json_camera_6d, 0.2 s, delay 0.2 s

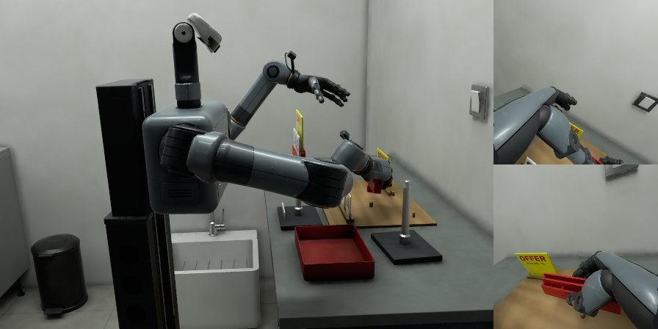R 389 42 1445, 4 45 89, 100 -4 -3, 15, tips 17 32 123, 25 64 124, 6 63 124, -14 62 121. L 285 -219 1540, 55 67 -50, -78 19 -60, 96, tips 17 13 122, 29 -106 124, 6 -107 125, -18 -107 121. Base. Camera 1384, -5 -97 -26
{"right": {"position": [0.389, 0.042, 1.445], "rotation": [-0.022, -0.893, 0.449, 0.999, -0.038, -0.027], "gripper": 0.015, "thumb": [0.017, 0.032, 0.123], "index": [0.025, 0.064, 0.124], "middle": [0.006, 0.063, 0.124], "ring": [-0.014, 0.062, 0.121]}, "left": {"position": [0.285, -0.219, 1.540], "rotation": [0.309, -0.715, -0.627, -0.776, 0.192, -0.601], "gripper": 0.096, "thumb": [0.017, 0.013, 0.122], "index": [0.029, -0.106, 0.124], "middle": [0.006, -0.107, 0.125], "ring": [-0.018, -0.107, 0.121]}, "base": [0.000, 0.000, 0.000]}

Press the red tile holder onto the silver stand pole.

{"right": {"position": [0.388, 0.032, 1.442], "rotation": [-0.022, -0.893, 0.450, 0.999, -0.037, -0.026], "gripper": 0.000, "thumb": [0.022, 0.071, 0.102], "index": [0.023, 0.040, 0.114], "middle": [0.006, 0.050, 0.119], "ring": [-0.013, 0.055, 0.119]}, "left": {"position": [0.285, -0.219, 1.540], "rotation": [0.309, -0.714, -0.628, -0.776, 0.192, -0.601], "gripper": 0.096, "thumb": [0.017, 0.013, 0.122], "index": [0.029, -0.106, 0.124], "middle": [0.006, -0.107, 0.125], "ring": [-0.018, -0.107, 0.121]}, "base": [0.000, 0.000, 0.000]}
